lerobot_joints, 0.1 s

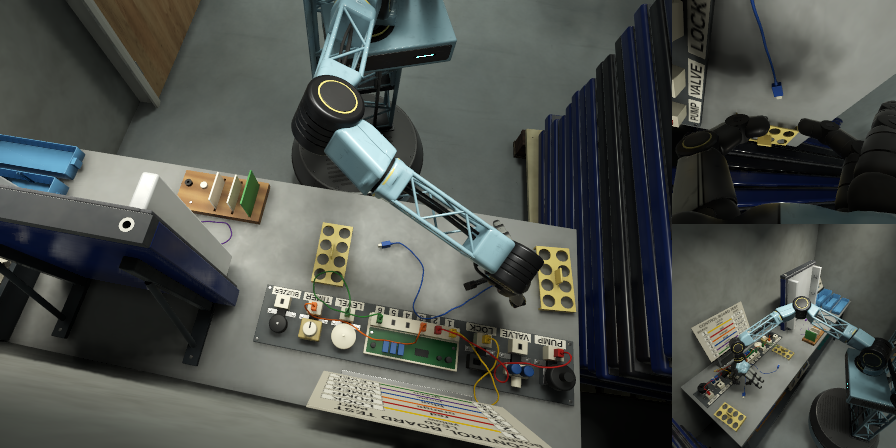R joints 25 76 69 81 -51 64 -145, 796 233 109, -14 32 -94, -99 -14 10, 34, tips 0 -30 158, 30 123 159, 0 28 160, -30 125 157. Torso joints 464. Base. Camera 993 -209 1140, -36 3 -93, 15 99 -3
{"j1.pos": 25.1, "j2.pos": 75.5, "j3.pos": 69.1, "j4.pos": 80.6, "j5.pos": -51.0, "j6.pos": 64.5, "j7.pos": -144.7, "grip.pos": 23, "thumb_x.pos": 0.0, "thumb_y.pos": -30.0, "thumb_z.pos": 157.6, "index_x.pos": 30.3, "index_y.pos": 122.7, "index_z.pos": 158.8, "middle_x.pos": 0.0, "middle_y.pos": 27.7, "middle_z.pos": 160.2, "ring_x.pos": -30.3, "ring_y.pos": 124.6, "ring_z.pos": 156.7, "t1.pos": 463.8, "forward.pos": 0.0, "left.pos": 0.0, "turn_left.pos": 0.0}

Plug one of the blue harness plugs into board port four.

{"j1.pos": 25.1, "j2.pos": 83.1, "j3.pos": 71.6, "j4.pos": 75.7, "j5.pos": -49.3, "j6.pos": 66.4, "j7.pos": -156.8, "grip.pos": 23, "thumb_x.pos": 0.0, "thumb_y.pos": -29.8, "thumb_z.pos": 157.6, "index_x.pos": 30.3, "index_y.pos": 125.2, "index_z.pos": 157.1, "middle_x.pos": 0.0, "middle_y.pos": 27.6, "middle_z.pos": 160.1, "ring_x.pos": -30.3, "ring_y.pos": 124.5, "ring_z.pos": 156.8, "t1.pos": 464.2, "forward.pos": 0.0, "left.pos": 0.0, "turn_left.pos": 0.0}
